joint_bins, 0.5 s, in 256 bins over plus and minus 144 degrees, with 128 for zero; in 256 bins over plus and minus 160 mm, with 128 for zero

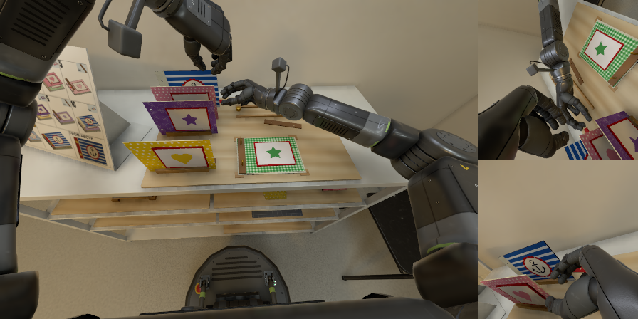R joints 83 39 -79 97 62 -19 94, 602 12 958, 1 94 -34, 100 -1 0, 26, tips 14 26 125, 23 67 126, 7 67 126, -10 40 66, -21 39 60. L joints 106 28 -59 100 83 -86 -29, 517 42 1095, 55 15 -82, -3 99 16, 9, tips 15 -35 124, 21 -59 126, 4 -59 125, -12 -60 122, -28 -62 109. Torso joints 197. Base. Head -3 47. Camera 143 -5 1270, 57 -4 -82, -5 -100 1

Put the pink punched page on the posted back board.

125 122 132 127 120 124 133 70 128 128 128 128 128 128 128 128 128 128 128 128 128 128 128 128 128 128 128 128 128 128 26 128 128 128 128 128 128 128 128 128 128 128 128 128 128 128 128 128 128 128 128 128
